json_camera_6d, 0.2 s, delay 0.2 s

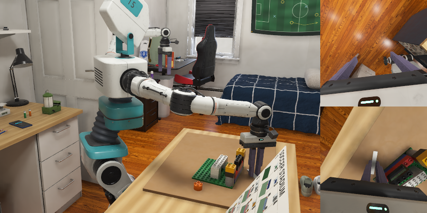R 373 263 1202, -1 96 28, -99 3 -15, 15. L 30 -242 2069, -1 96 28, 41 26 -87, 128. Base. Camera 610, 1 -96 -28
{"right": {"position": [0.373, 0.263, 1.202], "rotation": [0.151, 0.280, -0.948, -0.988, 0.031, -0.148], "gripper": 0.015}, "left": {"position": [0.030, -0.242, 2.069], "rotation": [0.912, -0.103, 0.397, 0.410, 0.259, -0.875], "gripper": 0.128}, "base": [0.000, 0.000, 0.000]}

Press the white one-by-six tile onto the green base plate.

{"right": {"position": [0.374, 0.245, 1.196], "rotation": [0.151, 0.280, -0.948, -0.989, 0.031, -0.148], "gripper": 0.000}, "left": {"position": [0.030, -0.242, 2.070], "rotation": [0.912, -0.103, 0.397, 0.410, 0.259, -0.875], "gripper": 0.128}, "base": [0.000, 0.000, 0.000]}
